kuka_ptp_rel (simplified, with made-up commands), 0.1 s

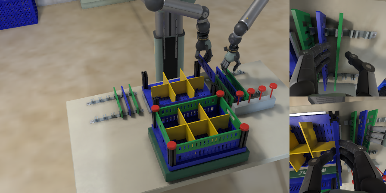R joints 97 -6 -109 94 -66 5 92, 415 125 217, -1 7 -100, -15 99 7, 2, tips 0 -11 145, 23 8 147, 0 9 146, -23 9 146. L joints 80 62 -118 116 -58 -19 57, 375 323 86, 0 0 -100, -15 99 0, 38, tips 0 29 145, 23 -27 147, 0 -27 147, -23 -27 147. Torso joints 875. Base. Camera 1978 -348 1314, -76 5 -65, 11 99 -6

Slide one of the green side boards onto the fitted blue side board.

R: PTP_REL {A1 -0.23, A2 -0.07, A3 -0.17, A4 -0.08, A5 0.12, A6 -0.21, A7 -0.03}
R: GRIP(0.0)
L: GRIP(38.4)
